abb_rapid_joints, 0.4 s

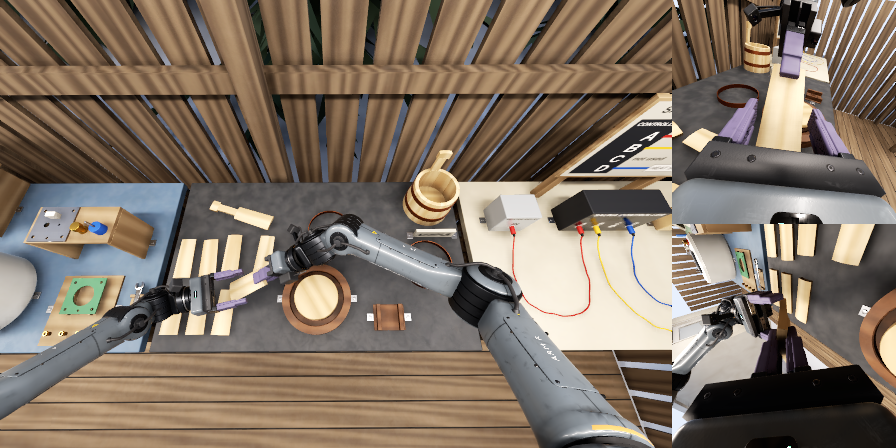R joints 48 8 -78 76 -47 3 -58, 377 201 1005, -21 79 -58, 15 -56 -81, 13. L joints 16 65 -70 83 0 58 -146, 360 265 971, 26 -96 -13, -97 -26 0, 72. Torso joints 684. Base. Head 0 66. Camera 219 0 1714, 41 0 -91, 0 -100 0
T_ROB_R: MoveAbsJ [47.9,8.5,-77.8,76.0,-47.2,3.1,-57.7], vmax, fine, tool0;
T_ROB_R: g_MoveTo 12.5;
T_ROB_L: MoveAbsJ [16.3,64.8,-70.4,83.4,0.5,58.2,-145.5], vmax, fine, tool0;
T_ROB_L: g_MoveTo 71.6;
Set_torso [683.7];
Set_base [0.0,0.0,0.0];
Set_head [0.0,66.0];

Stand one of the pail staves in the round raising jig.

T_ROB_R: MoveAbsJ [44.4,14.2,-73.9,85.3,-46.1,-5.3,-47.0], vmax, fine, tool0;
T_ROB_R: g_MoveTo 0.0;
T_ROB_L: MoveAbsJ [14.6,66.2,-69.4,83.2,1.9,59.5,-144.4], vmax, fine, tool0;
Set_base [0.0,0.1,0.0];
